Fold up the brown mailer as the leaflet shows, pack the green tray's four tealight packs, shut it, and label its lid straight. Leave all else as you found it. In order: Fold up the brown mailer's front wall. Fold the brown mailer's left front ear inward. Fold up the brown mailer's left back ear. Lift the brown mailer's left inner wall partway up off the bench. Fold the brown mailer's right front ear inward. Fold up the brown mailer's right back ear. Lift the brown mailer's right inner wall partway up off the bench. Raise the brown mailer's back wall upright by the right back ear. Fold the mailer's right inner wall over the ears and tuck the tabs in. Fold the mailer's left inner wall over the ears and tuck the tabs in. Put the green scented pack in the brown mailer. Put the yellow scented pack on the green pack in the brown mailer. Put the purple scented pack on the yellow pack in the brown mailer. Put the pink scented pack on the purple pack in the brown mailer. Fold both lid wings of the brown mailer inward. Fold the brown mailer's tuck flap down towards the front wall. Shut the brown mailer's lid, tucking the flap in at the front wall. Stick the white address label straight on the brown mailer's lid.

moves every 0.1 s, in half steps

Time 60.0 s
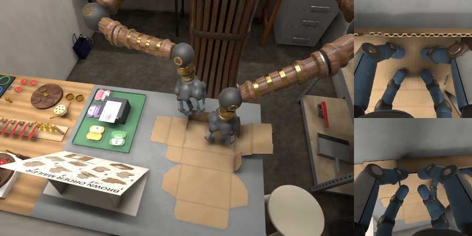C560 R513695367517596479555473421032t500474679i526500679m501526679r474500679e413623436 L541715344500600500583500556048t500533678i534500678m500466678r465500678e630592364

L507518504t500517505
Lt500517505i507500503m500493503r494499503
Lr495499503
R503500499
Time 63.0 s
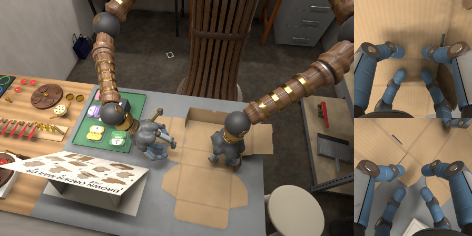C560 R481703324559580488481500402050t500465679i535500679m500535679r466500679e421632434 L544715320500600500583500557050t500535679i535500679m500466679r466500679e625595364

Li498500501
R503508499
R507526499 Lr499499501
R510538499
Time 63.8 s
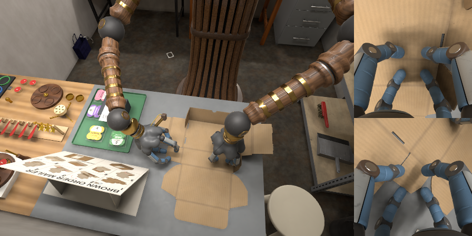C560 R484712324559580488481500402050t500465679i535500679m500535679r467500678e425636433 L544715320500600500583500556050t500535679i535500679m500465679r466500679e625595364

R523500497r498500501 Li499500500
R524502498e508496486
Re507498488
R516502500500500488500 Lr498498501
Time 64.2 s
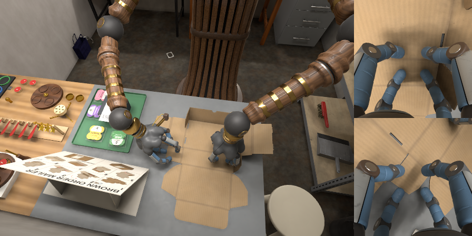C560 R485711323558581488481499402050t500465679i535500679m500535679r461499679e425634432 L544715320500600500583500556050t500535679i535500679m500466679r466500679e624595364

R508494502497498473500r504501500 Lt500500499
R508482502494498467500r506502499
R516468500493500471500r508501499 Lm501499500
R529456498496500482500r513501497 Li499499500r498497501
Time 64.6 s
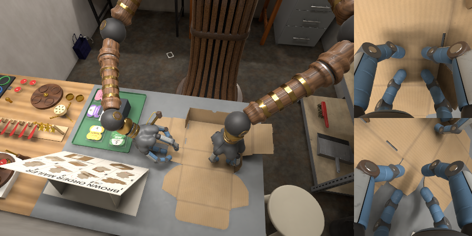C560 R485707323570570486481500402050t500465679i535500679m500535679r455501682e426639435 L544715320500600500583500556049t500535678i534501679m499467679r465502679e625595364

R541446496497500489500r516500496
R559448494r519499495e503492486 Lm501497501
R574460491r516499495e510492478 Lt500500501i501497501r500496501
R578478489501498498500 Li502497501r500495501
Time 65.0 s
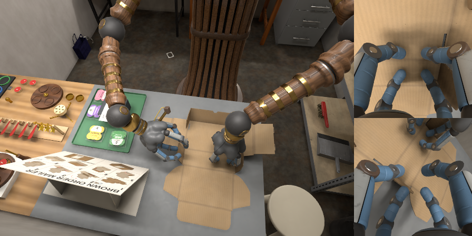C560 R497695321572568486481499402050t500465679i535500679m500535679r474501676e425637434 L544715320500600499582500557049t500534678i533501678m500466678r465501678e625595364

R578494489502500501500r500498500
R573512489502500505500r497498502 Li503498501
R569530488501500510500r495498502 Lt500502501
R560544488502500513500r492499503e535494462 Li504498502m501497502
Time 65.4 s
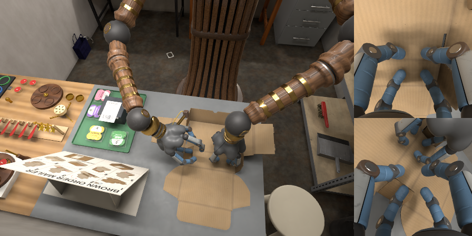C560 R512699318568572487482500402050t500465679i535500679m500535679r474499676e432637427 L544715320501600499582500557049t500534678i533500678m500466678r465500678e625595364

R551556492503500515500r491500503e535494462
R523530497r492500503e519498483 Lt500502501i504498502
R481478505498502495500r493500503e489500512 Lt500502501i505498502
R443448511495502484500r494500502e468504532 Lt500502502
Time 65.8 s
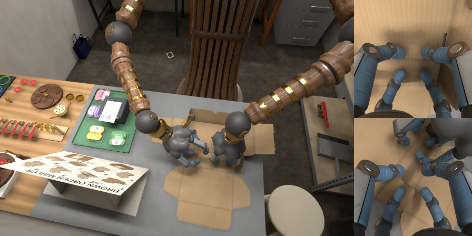C560 R513701318567573487481500402050t500465679i535500679m500535679r465499679e434636424 L544715320500600500582500557048t500534678i533500678m500466678r466499678e625595364

R426454518495500481500e467508539 Lr499498502
R419466516497498485500r499501500e471506534 Li506498503m501495503
R420464515r502501499e473496524 Lt500503502
R442470513500500496500e476490514
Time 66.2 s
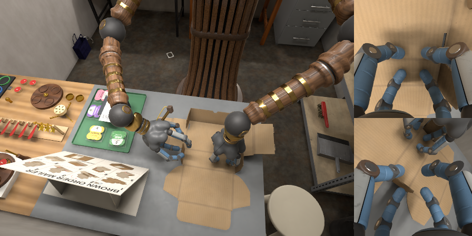C560 R496693321573567485481499402050t500465679i535500679m500535679r464500679e426637433 L544715320501600499582500557048t500534679i534500679m500467679r466499679e625595364

R474484506r502500499e489492503 Lr498499501
R496496502 Lt500503501i506499502m501494502
hold
hold
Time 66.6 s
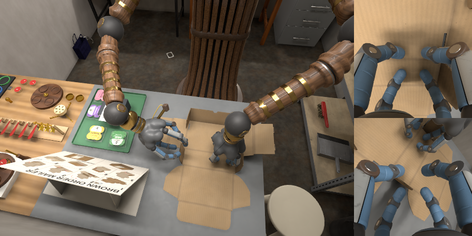C560 R495692322574566486481500402050t500465679i535500679m500535679r465500679e424636434 L544715320501600500583500557048t500534679i534500679m500467679r466499679e625595364

R465510513502500505500 L498494515t500503501i507499502m501493502r498500501
R430520527502500508500 L499470527502498501500
R415520532501498510500e476492523 L498468556t500500499i501500500m500498500e522474498
R419518537501498510500e477488521 L497482590t500498499i497501499m499503499r501501499e523476499
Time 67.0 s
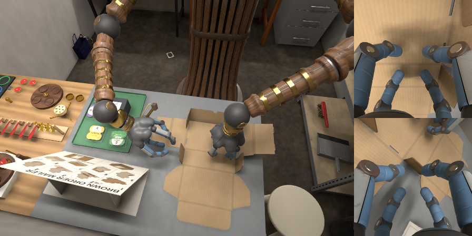C560 R479696327570571487482500402050t500465679i535500679m500535679r465500679e419636439 L543711328500600500582500557056t500536679i539499680m501461680r464499680e628591364

R428518546501500510500e476492530 L499500603i495501498m499504498e518492501
R440520558503500511500e475500541 L502512591i496501499e510506503
R458518570502498513500e473506551 L502530554m500502499e498522503
R473514581502498513500e472508562 L501542519e489532503
